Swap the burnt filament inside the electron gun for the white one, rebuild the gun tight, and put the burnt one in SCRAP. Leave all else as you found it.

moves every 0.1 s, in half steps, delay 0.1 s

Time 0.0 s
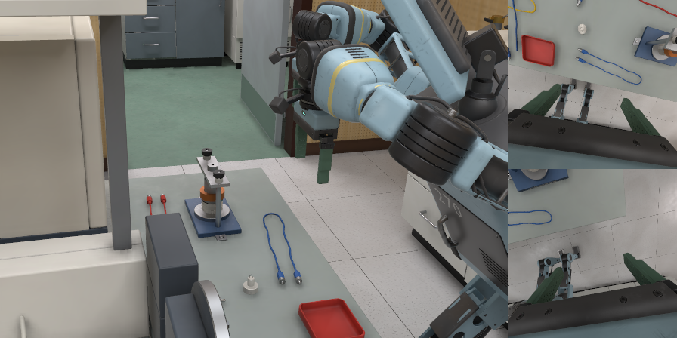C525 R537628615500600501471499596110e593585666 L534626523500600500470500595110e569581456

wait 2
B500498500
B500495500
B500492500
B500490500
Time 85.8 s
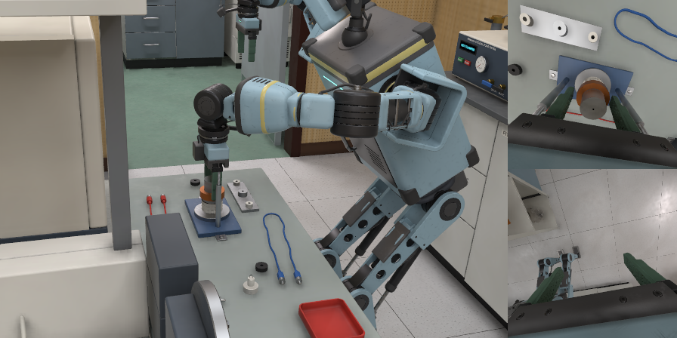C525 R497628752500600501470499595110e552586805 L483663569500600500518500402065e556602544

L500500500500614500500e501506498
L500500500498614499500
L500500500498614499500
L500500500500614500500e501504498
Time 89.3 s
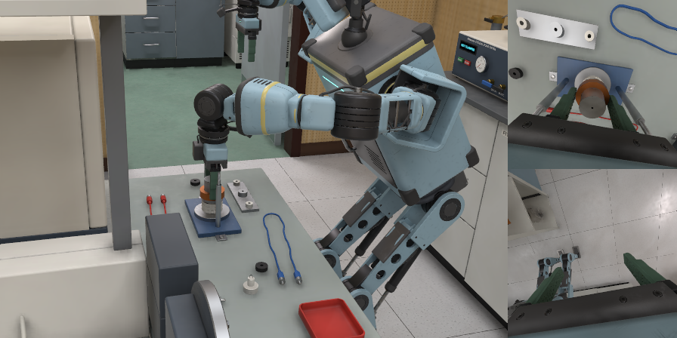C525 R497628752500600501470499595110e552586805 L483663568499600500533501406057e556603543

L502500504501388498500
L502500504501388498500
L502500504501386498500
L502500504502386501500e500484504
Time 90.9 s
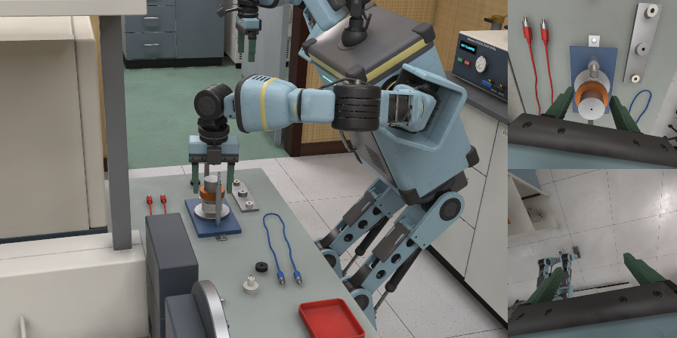C525 R497628752500600501470499595110e552586805 L483663569500600500600500501066e556599545

L498498499498614499500
L500500500500614500500
L500502500500614500500e502508497
L500500500500614500500
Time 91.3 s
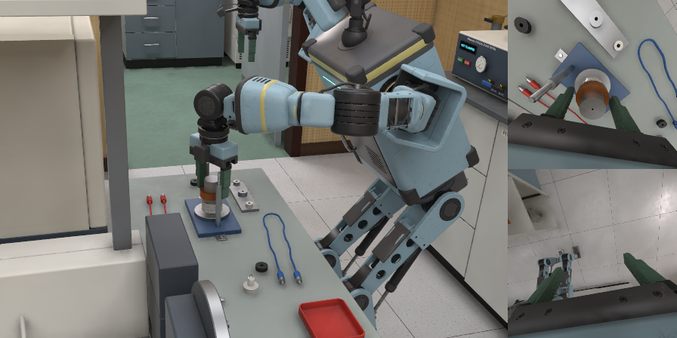C525 R497628752500600501470499595110e552586805 L483663569500600500566500425066e556601544

L500500500498614499500
L500500500498616499500
L500500500500614500500e501504498
L500500500500612500500
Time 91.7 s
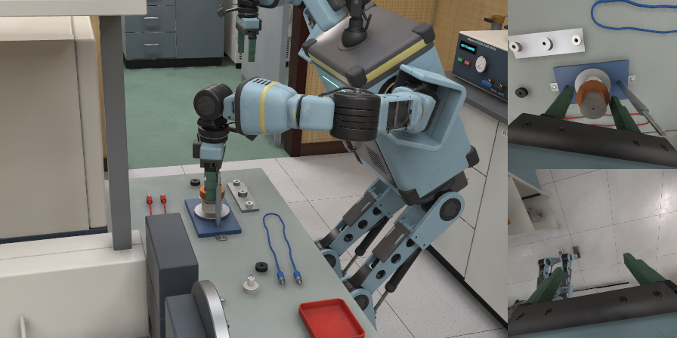C525 R497628752500600501470499595110e552586805 L483663569500600500486500401066e556603544

L500500500500614500500
L500500500500616500500
L500500500500614500500e501506498
L500500500498614499500
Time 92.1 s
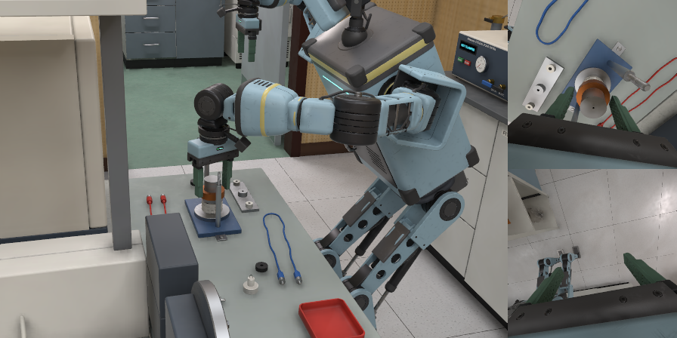C525 R497628752500600501470499595110e552586805 L483663569500600500417500445066e556605543

L500500500498616499500
L500500500500614500500e501506498
L501500498500614500500
L500500500498614499500
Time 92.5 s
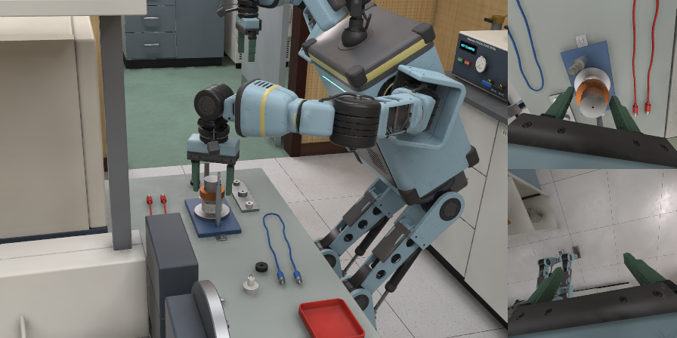C525 R497628752500600501470499595110e552586805 L483663569499600500404500527066e556606543

L500500500498614499500e497504501
L500500500500606500484
L500502500500566500500
L500502500
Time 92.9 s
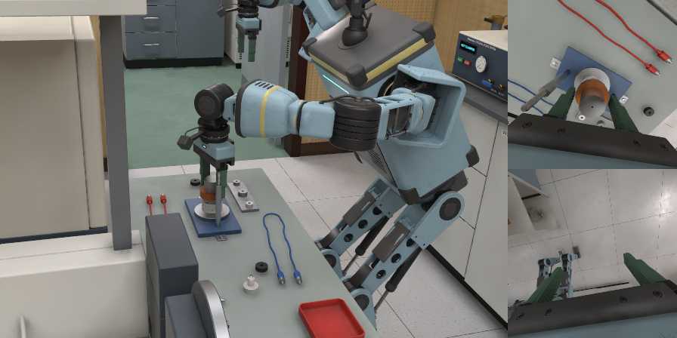C525 R497628752500600501470499595110e552585805 L483663568500600500451500587057e556607543

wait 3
L499500502500500500490
hold
hold
L499500502500454500500
L499500502500406500500e498492503
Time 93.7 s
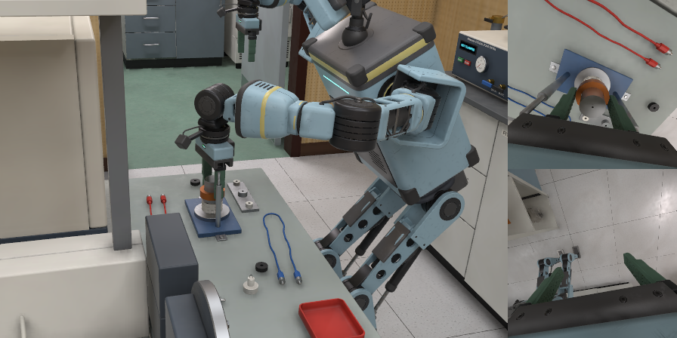C525 R497628752500600501470499595110e552585805 L483663568499600500454500589057e556607543

L500500500500388500500
L500500500502388501500
L500500500502386501500e502490501
L500500500502384501500
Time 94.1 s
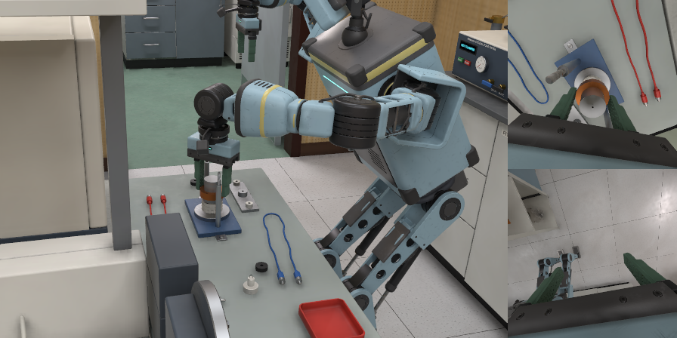C525 R497628752500600501470499595110e552585805 L483663569500600499406500533057e556606543

L500500500502386501500
L500500500502386501500
L502500501499388502500e502492501
L502500501500386500500
